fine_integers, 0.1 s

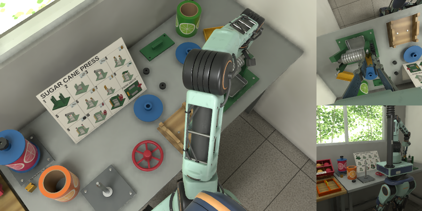R 341 -441 997, 9 1 -100, -7 100 0, 19. Base. Camera 27 136 1982, 32 -25 -91, -62 -78 -1
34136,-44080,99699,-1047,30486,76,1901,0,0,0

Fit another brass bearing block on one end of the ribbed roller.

34136,-43980,99818,-1050,30480,64,1036,0,-10,0
